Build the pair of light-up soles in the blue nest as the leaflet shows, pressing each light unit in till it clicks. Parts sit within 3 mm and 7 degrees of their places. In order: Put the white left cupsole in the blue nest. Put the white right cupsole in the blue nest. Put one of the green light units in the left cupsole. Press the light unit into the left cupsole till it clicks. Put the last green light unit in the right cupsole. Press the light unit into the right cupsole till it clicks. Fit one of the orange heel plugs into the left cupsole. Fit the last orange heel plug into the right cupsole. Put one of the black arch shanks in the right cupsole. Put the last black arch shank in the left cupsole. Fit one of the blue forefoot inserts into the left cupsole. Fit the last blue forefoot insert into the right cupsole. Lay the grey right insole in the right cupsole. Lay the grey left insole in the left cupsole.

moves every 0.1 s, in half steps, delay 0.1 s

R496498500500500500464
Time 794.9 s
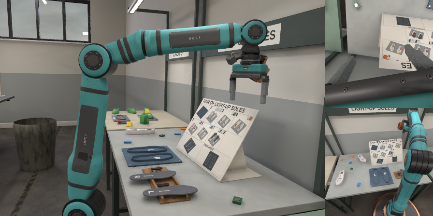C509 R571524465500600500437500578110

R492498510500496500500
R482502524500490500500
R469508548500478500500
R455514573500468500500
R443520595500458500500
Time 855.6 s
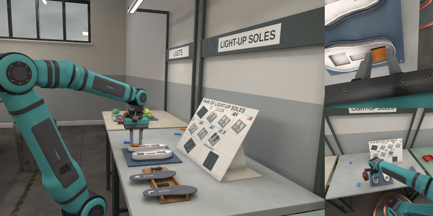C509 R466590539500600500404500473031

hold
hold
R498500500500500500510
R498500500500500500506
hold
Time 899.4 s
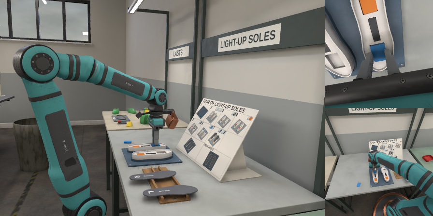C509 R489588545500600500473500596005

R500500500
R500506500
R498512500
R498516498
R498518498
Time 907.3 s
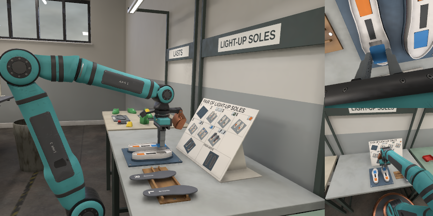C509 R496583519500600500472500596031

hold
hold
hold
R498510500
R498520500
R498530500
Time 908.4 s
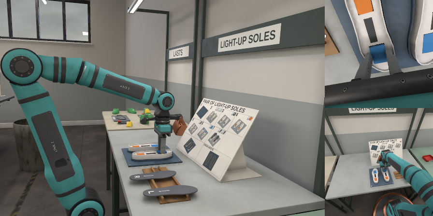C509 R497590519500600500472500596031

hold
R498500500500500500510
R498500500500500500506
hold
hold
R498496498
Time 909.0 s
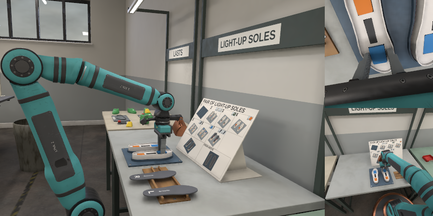C509 R497591519500600500472500596037

R498488498
R498482498
R500484500
hold
hold
R498498498
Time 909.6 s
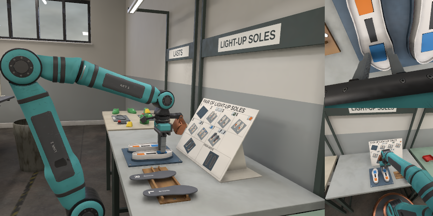C509 R497589519500600500472500596037

R498498498500500500463
hold
hold
hold
hold
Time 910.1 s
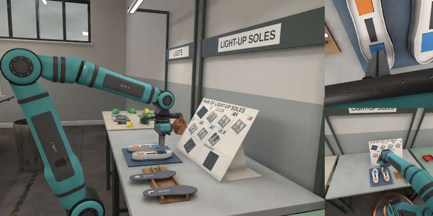C509 R497589519500600500472500596000

hold
R498500500
R498506500
R498514500
R498518498
R500518498
R498524498
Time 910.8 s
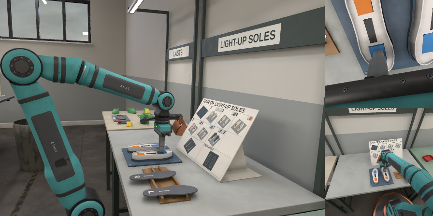C509 R497590519500600500472500596000

R498528498
R498528498
R500528498
hold
hold
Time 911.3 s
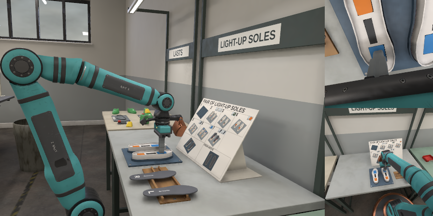C509 R497591519500600500472500596000

hold
R500512498
R498496498
R498480498
R498460494
R492440474
R483434448
R473444412
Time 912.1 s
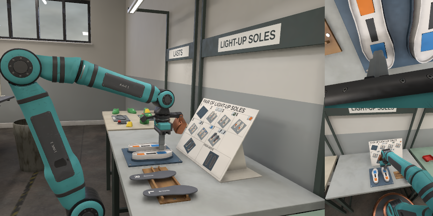C509 R496585517500600500473500596000

R467464386500500500540
R462482372500500500540
R460494371500500500540
R462498376498500500528
R464500382
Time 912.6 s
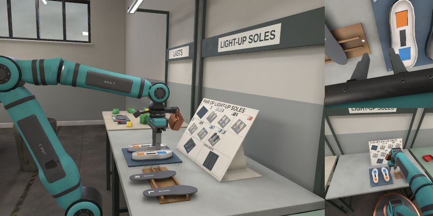C509 R489579493500600501473499596059

R467502386
R469506390
R469510392
R471524398
R475540406498502500500
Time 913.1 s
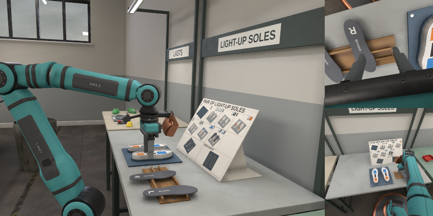C509 R483580471500600501473499596060

R481548428
R489548454
R494536476
hold
hold
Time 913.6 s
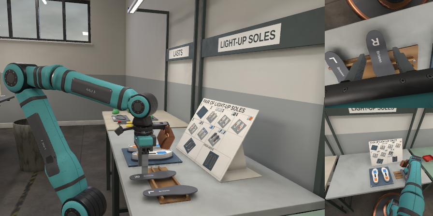C509 R479589459500600501473500596060

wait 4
R502500498
hold
hold
hold
R500512498
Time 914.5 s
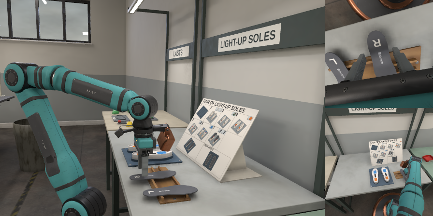C509 R480589459500600500473500596060

R500524498500498500500
R500528498
R500522500
R500512500
hold
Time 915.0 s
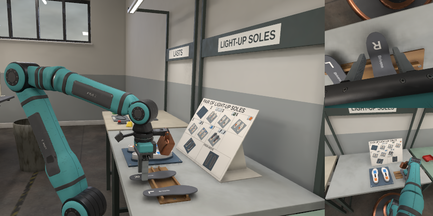C509 R480594459500600500473500596060

R498502498
hold
R500500498500500500482
hold
hold
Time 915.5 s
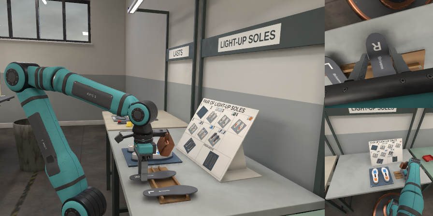C509 R480594459500600500473500596045

R500498498500500500495
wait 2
R498484500
R500468502
R498442510
R498428522
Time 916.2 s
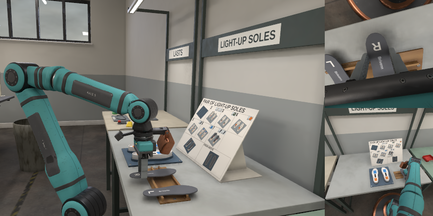C509 R480590459500600500473500596045

R497432550
R497446576
R495466594
R495482598
R495492600
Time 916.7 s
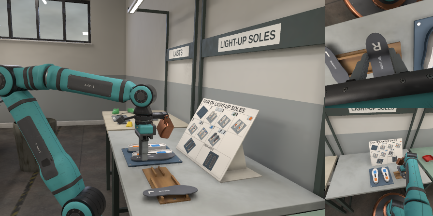C509 R479579474500600499473501596045

R495498600
R495498600
R495500600504502500500
R497504602
R497508602
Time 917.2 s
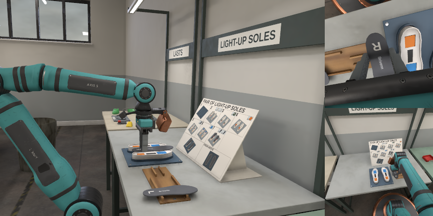C509 R478579495500600499473501596045

R497514598
R497518586
R497524564
R497524542
R498518520
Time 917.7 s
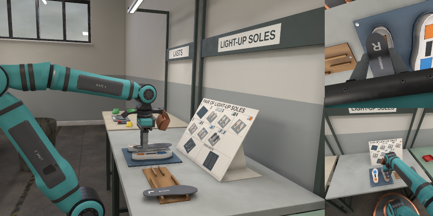C509 R477583511500600500473500596045

hold
R500502502500500500500
hold
hold
hold
